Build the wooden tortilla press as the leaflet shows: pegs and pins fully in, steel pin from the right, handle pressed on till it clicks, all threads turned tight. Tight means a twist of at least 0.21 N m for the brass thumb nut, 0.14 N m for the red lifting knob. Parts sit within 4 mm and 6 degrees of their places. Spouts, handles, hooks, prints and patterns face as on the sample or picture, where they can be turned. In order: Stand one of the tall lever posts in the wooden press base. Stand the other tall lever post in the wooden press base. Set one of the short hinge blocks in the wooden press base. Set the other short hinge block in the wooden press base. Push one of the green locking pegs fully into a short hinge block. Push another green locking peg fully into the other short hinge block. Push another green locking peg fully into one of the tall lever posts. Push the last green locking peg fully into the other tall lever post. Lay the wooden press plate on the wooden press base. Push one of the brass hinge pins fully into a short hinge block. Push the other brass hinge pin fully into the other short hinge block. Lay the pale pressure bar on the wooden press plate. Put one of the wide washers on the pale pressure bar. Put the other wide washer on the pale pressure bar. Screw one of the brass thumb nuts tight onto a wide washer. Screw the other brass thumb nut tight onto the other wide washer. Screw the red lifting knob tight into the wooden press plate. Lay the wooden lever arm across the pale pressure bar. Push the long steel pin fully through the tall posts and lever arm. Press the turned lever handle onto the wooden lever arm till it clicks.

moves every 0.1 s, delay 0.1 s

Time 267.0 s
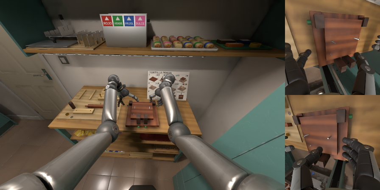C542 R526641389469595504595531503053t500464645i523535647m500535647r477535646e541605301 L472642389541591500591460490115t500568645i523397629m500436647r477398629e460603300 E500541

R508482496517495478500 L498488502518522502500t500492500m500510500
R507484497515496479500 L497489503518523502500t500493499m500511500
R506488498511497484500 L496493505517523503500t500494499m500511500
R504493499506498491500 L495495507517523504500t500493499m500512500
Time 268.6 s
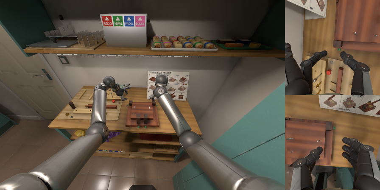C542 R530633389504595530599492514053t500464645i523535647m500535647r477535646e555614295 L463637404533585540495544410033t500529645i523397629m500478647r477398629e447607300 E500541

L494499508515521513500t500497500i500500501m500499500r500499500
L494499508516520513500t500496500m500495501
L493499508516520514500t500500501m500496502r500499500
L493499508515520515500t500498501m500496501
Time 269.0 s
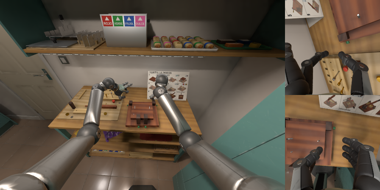C542 R530633389504595530599492514053t500464645i523535647m500535647r477535646e555614295 L460638409530581550460558429027t500525644i523398629m500481646r477397628e437608300 E500541

L494498509514520515500
L494499509514519515500
L494499509514518516500t500499500
L494499508514519517500r500498498
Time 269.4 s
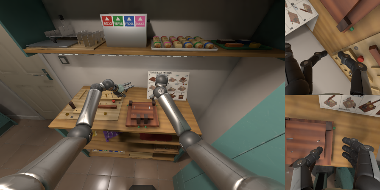C542 R530633389504595530599492514053t500464645i523535647m500535647r477535646e556614295 L457638413527577558429556458027t500523645i523398629m500479646r477399631e428608298 E500541

L494498508514518518500
L494499508514517518500
L495502507514517519500
L495505506513517519500
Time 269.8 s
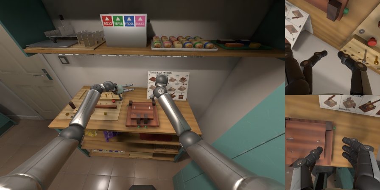C542 R530633389504595530599492514053t500464645i523535647m500535647r477535646e556614295 L455638417523571566408539491027t500523645i523398629m500478646r477399631e419607297 E500541

L497507504512516519500
L498507502511514518500
L499506501508510513500
L499503500505506507500
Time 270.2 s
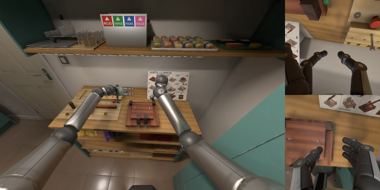C542 R530633389504595530599492514053t500464645i523535647m500535647r477535646e556614295 L453641420520566573402512516027t500523645i523398629m500478646r477399631e412606295 E500541

hold
L501499498500500501500
hold
L501498499
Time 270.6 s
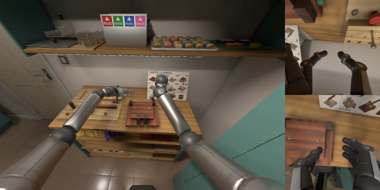C542 R530633389504595530599492514053t500464645i523535647m500535647r477535646e556614295 L453642420520564574402507520027t500523645i523398629m500478646r477399631e411606294 E500541

B500502500
B501509500
B502520500
B504532500
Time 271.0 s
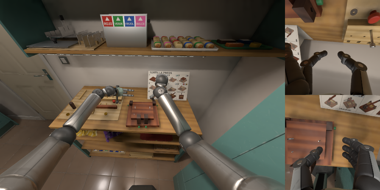C542 R530633389503595530599492514053t500464645i523535647m500535647r477535646e555614296 L453641420519565574402507520027t500523645i523398629m500478646r477399631e410606294 E500541

B505543500
B506552501
B507559501
B507562500
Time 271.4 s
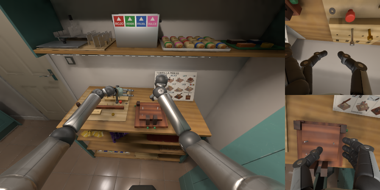C542 R530633389503595530599492514053t500464645i523535647m500535647r477535646e558614295 L453642420519565574402507520027t500523645i523398629m500478646r477399631e413606294 E500541

B507563500
B507561501
B507557501
B506552500
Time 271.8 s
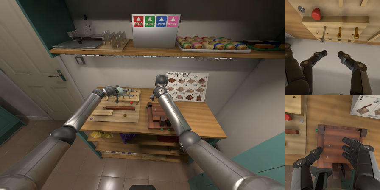C542 R530633389504595530599492514053t500464645i523535647m500535647r477535646e559614295 L453642420520565574402507520027t500523645i523398629m500478646r477399631e415606294 E500541

B505544500
B504534501
B502522501
B501510500
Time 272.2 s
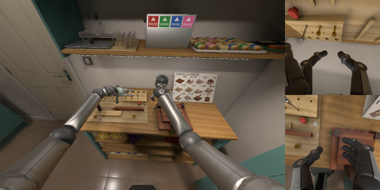C542 R531632388504595530599491514053t500464645i523535647m500535647r477535646e559614295 L454642420520565574402508520027t500523645i523398629m500478646r477399631e414606294 E500541

hold
hold
hold
hold
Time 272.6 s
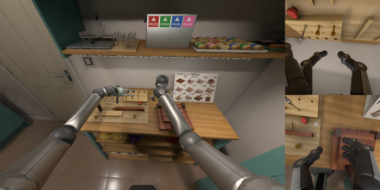C542 R530633389503595530599492514053t500464645i523535647m500535647r477535646e555614295 L453641420520565574402507520027t500523645i523398629m500478646r477399631e410606294 E500541

R497499499
hold
hold
hold
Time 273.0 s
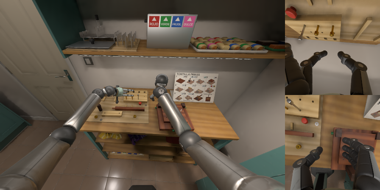C542 R530633389504595530599492514053t500464645i523535647m500535647r477535646e556614295 L453642420520565574402507520027t500523645i523398629m500478646r477399631e411606294 E500541

L503503500
L503509502
L505518504
L506525506
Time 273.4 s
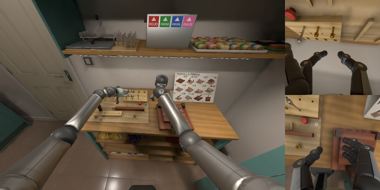C542 R530633389504595530599492514053t500464645i523535647m500535647r477535646e555614296 L454645421520565574402507520027t500523645i523398629m500478646r477399631e412606295 E500541

L508527507
L507525508501501500500
L506520506
L503514505t500498500m500501500r500498498
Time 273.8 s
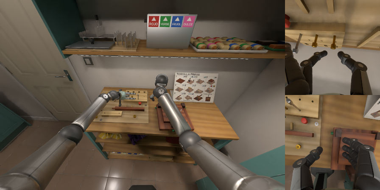C542 R530633389504595530599492514053t500464645i523535647m500535647r477535646e555614295 L456656425520564574402507521027t500523645i523398629m500478646r477399631e417606297 E500541

L503508503t500495500m500505500
L501504501t500495500
Lt500495500m500505500r500498498
Lt500495500m500505500
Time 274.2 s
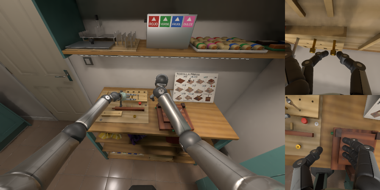C542 R530633389504595530599492514053t500464645i523535647m500535647r477535646e556614295 L457660427520564574402507521020t500519645i523398629m500482646r477399631e421605299 E500541

Lt500495500m500505500
Lt500495500m500505500
Lt500495498m500507497r500498498
Lt500485493i500505504m500523488r500501500
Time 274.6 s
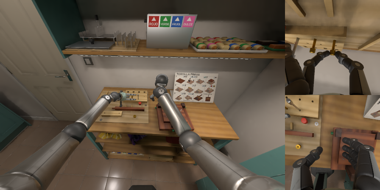C542 R530633389504595530599492514053t500464645i523535647m500535647r477535646e556614295 L457660427520564574402507521013t500516646i523398629m500485647r477400632e421605299 E500541

Lt500476486i500506505m500536477r500503503
Lt500473484i500506505m500539474r500505504
Li500506505r500505504
Lt500475486i500506505m500539474r500505504
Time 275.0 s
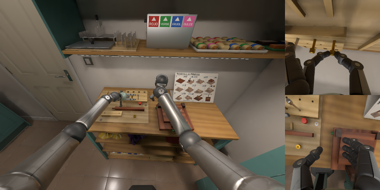C542 R530633389504595530599492514053t500464645i523535647m500535647r477535646e556614295 L457660427520564574402507521009t500513644i523403634m500487646r477405636e421605299 E500541

Li500507505r500505503
Li500507504
Li500506504r500503502
L501498498i500506504r500506503
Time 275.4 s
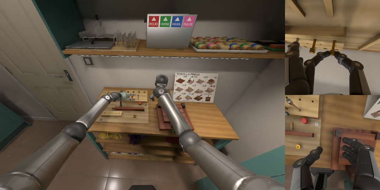C542 R530633389504595530599492514053t500464645i523535647m500535647r477535646e556614295 L457660427520564574402507521009t500513644i523412640m500487646r477411640e421605299 E500541

Li500507504
Li500503502
Lm500540474r500505502
Li500501500r500505502
R505497498501499500500 L501496498i500499499r500505502
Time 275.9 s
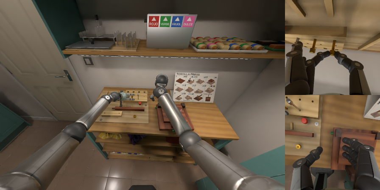C542 R530633389504595530599492514053t500464645i523535647m500535647r477535646e556614295 L457660427520564574402507521009t500513644i523416643m500487646r477419643e421605299 E500541

R512494496502498499500 L501492498
R525489492505496498500 L500484498i500502501
R540483489508493498500 L501476499
R550479488509491497500 L501470498500500499500
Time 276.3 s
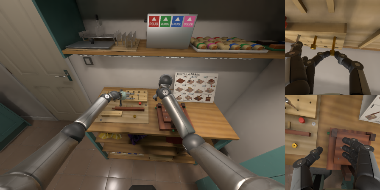C542 R538630387504593536598489518053t500464645i523535647m500535647r477535646e560616293 L457656426520564574402507521009t500513644i523417643m500487646r477422645e420605298 E500541

R555477487510491496500 L501465498
R553478487510491496500 L504460497497501494500
R552478487510491496500 L508454494493504486500
R543482489509493496500 L516457489491507479500
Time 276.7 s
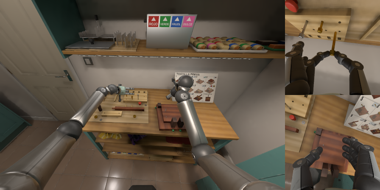C542 R560620382503587550594480529053t500464645i523535647m500535647r477535646e569623285 L458640426526565572403514522009t500513644i523419644m500487646r477422645e417602300 E500541

R530487492506495496500 L526465484489507473500
R517492496503497498500 L537477480485504472500
R507496498 L544488478480498475500
L549494476474490480500
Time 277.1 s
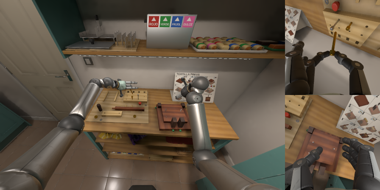C542 R572615380502582557591475534053t500464645i523535647m500535647r477535646e570626281 L471628419554562558418553521009t500513644i523419644m500487646r477422645e420597304 E500541

L552496475468481486500
L551498475465475490500
L548503477467471492500
L542513480472470491500
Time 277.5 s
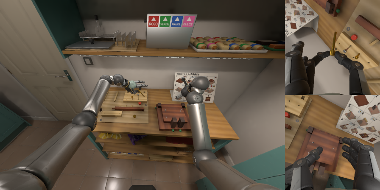C542 R572615380502583556591475534053t500464645i523535647m500535647r477535646e570626281 L492627409553573542433567469009t500513644i523419644m500487646r477422645e434595308 E500541

L533528484481474488500
L525542487490479484500
R498499499 L519550489499483479500
L516553491503486478500
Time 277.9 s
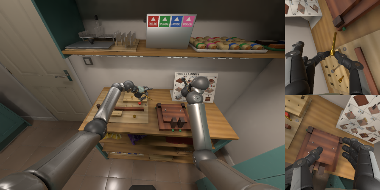C542 R572615380502583556591475534053t500464645i523535647m500535647r477535646e570626281 L506641404553573543464565433009t500513644i523419644m500487646r477422645e445603303 E500541

L513553493504487479500
L509544495502489482500
L504533496498492487500
L501516499497496493500
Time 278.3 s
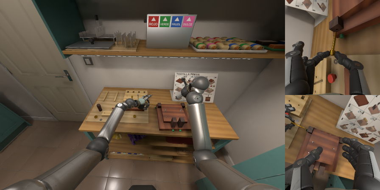C542 R572615380502583556591475534053t500464645i523535647m500535647r477535646e570626281 L512662402563555554496572431009t500513644i523419644m500487646r477422645e447620288 E500541

L499506499
hold
L498499498500500500500
hold
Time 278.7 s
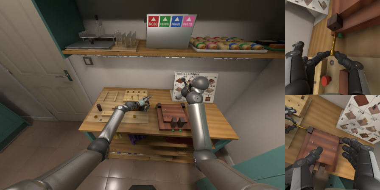C542 R572615380502583556591475534053t500464645i523535647m500535647r477535646e570626281 L512665402564554554500571429009t500513644i523419644m500487646r477422645e448620288 E500541

hold
hold
R498499499 L498499500
hold
hold
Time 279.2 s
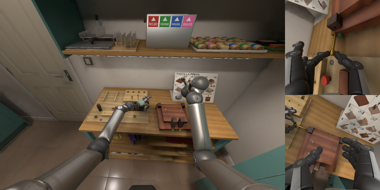C542 R572615380502583556591475534053t500464645i523535647m500535647r477535646e570626281 L512665402564554554500570429009t500513644i523419644m500487646r477422645e448620288 E500541

hold
L502499498498499498500
L505500496496497496500
L506501496496496495500
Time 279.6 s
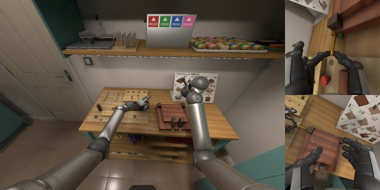C542 R572615380502583556591475534053t500464645i523535647m500535647r477535646e570626281 L513665402565554554502569428009t500513644i523419644m500487646r477422645e448620288 E500541

L505501496496497495500
L503499497
L501499498499499499500
hold
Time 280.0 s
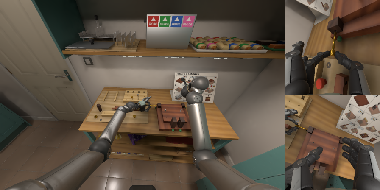C542 R572615380502583556591475534053t500464645i523535647m500535647r477535646e570626281 L514666401566553554509565425009t500513644i523419644m500487646r477422645e450620287 E500541

hold
hold
L500499499500500499500t500476487i500501500m500540473
L501500499500500498500
L502499498
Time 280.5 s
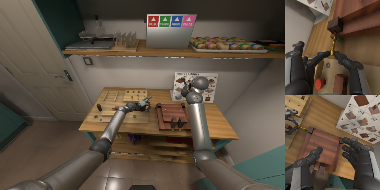C542 R572615380502583556591475534053t500464645i523535647m500535647r477535646e570626281 L515666401566553554510565424009t500513644i523420645m500487646r477422645e450621287 E500541

L503498498i500502501
L504498499
L504499499
L504499498
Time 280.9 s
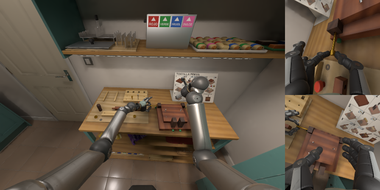C542 R572615380502583556591475534053t500464645i523535647m500535647r477535646e570626281 L516666401566552554510565425009t500513644i523422645m500487646r477422645e451620287 E500541

L506498498
L507498498500500499500
L508498498
L508498497
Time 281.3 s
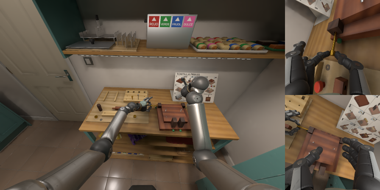C542 R572615380502583556591474534053t500464645i523535647m500535647r477535646e570626281 L517666401566552554511565424009t500513644i523422645m500487646r477422645e452620287 E500541

L500498498500500500500
hold
hold
hold
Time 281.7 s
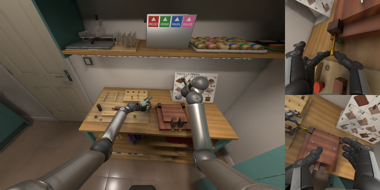C542 R572615380502583556591475534053t500464645i523535647m500535647r477535646e570626281 L517666401566552554511565424009t500513644i523422645m500487646r477422645e452620287 E500541

hold
hold
L501498498
L502498498
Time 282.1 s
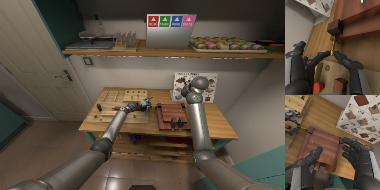C542 R572615380502583556591475534053t500464645i523535647m500535647r477535646e570626281 L517666401566552554511565424009t500513644i523422645m500487646r477422645e452620287 E500541

hold
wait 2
L502498498
L503498498
hold
